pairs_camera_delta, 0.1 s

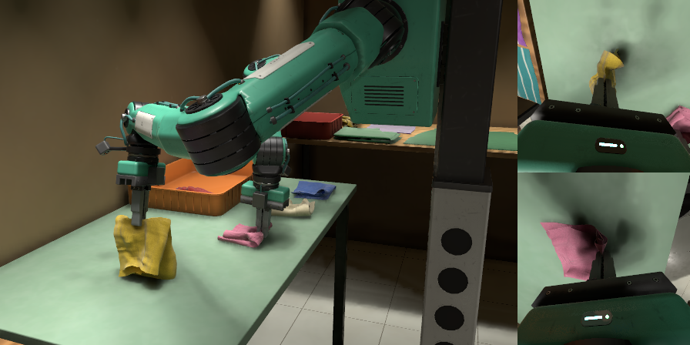R 9 148 1260, -7 96 28, 93 16 -34, 3. L -250 98 1051, -8 100 3, 36 0 93, 3. Base. Camera 489, -1 -97 -26

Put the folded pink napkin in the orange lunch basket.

R: position x=-3 y=-13 z=-3 rotation rx=+1.0 ry=-0.7 rz=+2.5 grip=+1 | L: position x=+0 y=+0 z=+0 grip=+1 | base forward=+0 left=+0 turn_left=+0.0
